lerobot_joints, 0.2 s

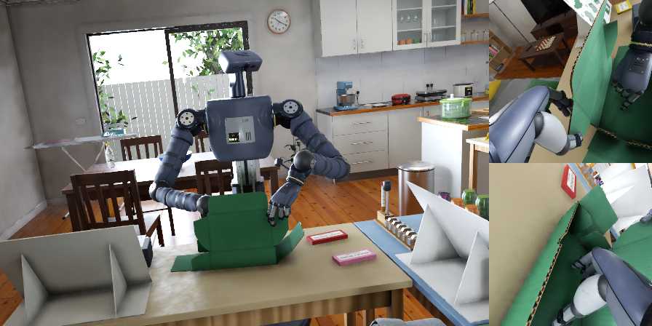R joints 29 26 -54 93 53 -54 -47, 481 -23 13, 26 0 -97, 7 100 2, 65, tips 11 -9 124, 13 97 126, 7 45 63, -10 43 56, -22 42 51. L joints 39 32 -35 96 61 -77 -6, 549 132 164, -13 -9 -99, -71 70 3, 35, tips 15 -22 124, 23 -72 125, 7 -72 125, -10 -41 65, -21 -39 59. Torso joints 751. Base. Camera 1851 113 659, -98 -6 -21, -4 99 -9
{"right_j1.pos": 28.6, "right_j2.pos": 25.7, "right_j3.pos": -53.6, "right_j4.pos": 93.5, "right_j5.pos": 53.2, "right_j6.pos": -53.6, "right_j7.pos": -47.4, "right_grip.pos": 67, "right_thumb_x.pos": 11.0, "right_thumb_y.pos": -9.2, "right_thumb_z.pos": 123.6, "right_index_x.pos": 12.8, "right_index_y.pos": 96.6, "right_index_z.pos": 126.1, "right_middle_x.pos": 6.7, "right_middle_y.pos": 44.7, "right_middle_z.pos": 63.1, "right_ring_x.pos": -9.8, "right_ring_y.pos": 42.7, "right_ring_z.pos": 56.3, "right_little_x.pos": -21.5, "right_little_y.pos": 41.6, "right_little_z.pos": 51.3, "left_j1.pos": 38.8, "left_j2.pos": 31.9, "left_j3.pos": -34.5, "left_j4.pos": 96.1, "left_j5.pos": 61.0, "left_j6.pos": -76.6, "left_j7.pos": -5.7, "left_grip.pos": 36, "left_thumb_x.pos": 15.4, "left_thumb_y.pos": -22.0, "left_thumb_z.pos": 123.8, "left_index_x.pos": 23.4, "left_index_y.pos": -71.9, "left_index_z.pos": 125.2, "left_middle_x.pos": 6.5, "left_middle_y.pos": -71.8, "left_middle_z.pos": 125.1, "left_ring_x.pos": -9.6, "left_ring_y.pos": -40.6, "left_ring_z.pos": 65.4, "left_little_x.pos": -21.3, "left_little_y.pos": -38.8, "left_little_z.pos": 59.4, "t1.pos": 751.3, "forward.pos": 0.0, "left.pos": 0.0, "turn_left.pos": 0.0}

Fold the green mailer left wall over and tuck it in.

{"right_j1.pos": 28.3, "right_j2.pos": 25.6, "right_j3.pos": -53.9, "right_j4.pos": 90.9, "right_j5.pos": 55.2, "right_j6.pos": -52.4, "right_j7.pos": -50.0, "right_grip.pos": 52, "right_thumb_x.pos": 14.9, "right_thumb_y.pos": 2.3, "right_thumb_z.pos": 126.8, "right_index_x.pos": 14.6, "right_index_y.pos": 91.5, "right_index_z.pos": 127.2, "right_middle_x.pos": 6.7, "right_middle_y.pos": 44.7, "right_middle_z.pos": 63.0, "right_ring_x.pos": -9.9, "right_ring_y.pos": 42.8, "right_ring_z.pos": 56.0, "right_little_x.pos": -21.2, "right_little_y.pos": 41.6, "right_little_z.pos": 51.4, "left_j1.pos": 39.8, "left_j2.pos": 32.2, "left_j3.pos": -33.4, "left_j4.pos": 93.8, "left_j5.pos": 60.9, "left_j6.pos": -78.3, "left_j7.pos": -1.7, "left_grip.pos": 37, "left_thumb_x.pos": 15.5, "left_thumb_y.pos": -21.3, "left_thumb_z.pos": 123.8, "left_index_x.pos": 23.4, "left_index_y.pos": -72.2, "left_index_z.pos": 125.2, "left_middle_x.pos": 6.9, "left_middle_y.pos": -71.5, "left_middle_z.pos": 125.0, "left_ring_x.pos": -9.6, "left_ring_y.pos": -40.6, "left_ring_z.pos": 65.6, "left_little_x.pos": -20.9, "left_little_y.pos": -38.7, "left_little_z.pos": 58.8, "t1.pos": 750.3, "forward.pos": 0.0, "left.pos": 0.0, "turn_left.pos": 0.0}
